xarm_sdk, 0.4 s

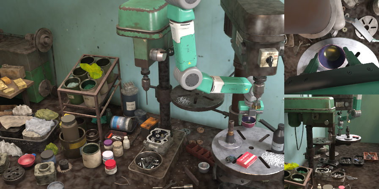R 313 -184 451, 11 8 -99, 59 -80 0, 70. Base. Camera -1134 -771 1479, 65 58 -49, 64 -77 -5
arm.set_servo_cartesian([313.3, -184.3, 451.1, -180.0, -7.9, 36.5])
arm.set_gripper_position(541)
base.move(0.0, 0.0, 0.0)

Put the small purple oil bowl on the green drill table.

arm.set_servo_cartesian([266.0, -122.8, 476.9, -179.8, -8.1, 31.6])
arm.set_gripper_position(495)
base.move(0.0, 0.1, 0.0)
